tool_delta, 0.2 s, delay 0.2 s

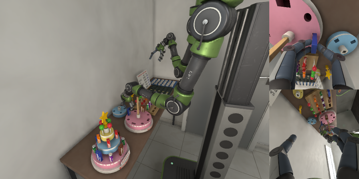R 184 251 1221, -47 79 -40, 65 0 -76, 100, tips 0 -59 146, 12 58 147, -12 58 147. L -76 579 867, 9 99 13, -89 2 45, 10, tips 0 14 145, 12 -13 147, -12 -13 147. Base. Camera 1514, -2 42 91, 100 5 0

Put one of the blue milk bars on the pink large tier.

R500500500500500500501t500499500i500500500m500500500 L499499489500500500508t500505500i500495500m500495500 B500500500
